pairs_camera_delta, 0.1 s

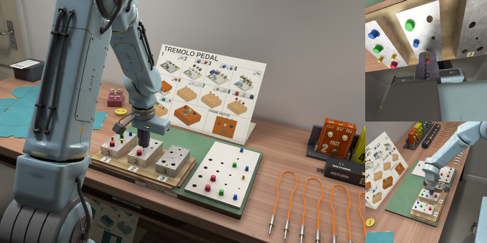R -117 61 905, -6 87 48, 91 24 -32, 5. Base. Camera 1441, 6 -88 -47

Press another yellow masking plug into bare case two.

position x=-1 y=+0 z=-1 rotation rx=+0.1 ry=-0.1 rz=+0.0 grip=-5
